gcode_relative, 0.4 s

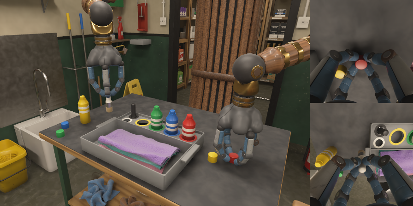R 681 -197 161, 0 0 -100, 71 70 0, 13, tips 0 -14 179, 16 0 179, 0 18 179, -16 0 179. L 620 289 20, 0 0 -100, -70 71 0, 24, tips 0 21 179, 22 0 179, 0 -22 179, -22 0 179. Base. Camera 1231 398 428, -77 -52 -37, -56 83 0

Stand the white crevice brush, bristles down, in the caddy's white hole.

T1 G91 G1 X-21.5 Y53.5 Z-4.7 A0.0 B0.0 C0.0 S0.0
T2 G91 G1 X0.1 Y0.4 Z-0.2 A0.0 B0.0 C0.0 S8.7
